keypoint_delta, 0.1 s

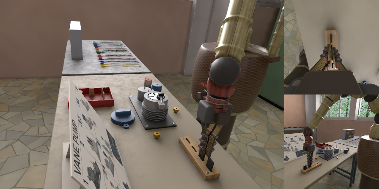R 245 447 544, 0 100 -1, -96 0 -29, 4. Base. Camera 515, 3 43 90, 100 -7 0

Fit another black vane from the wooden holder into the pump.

R500489500496501498504501500 B500500500
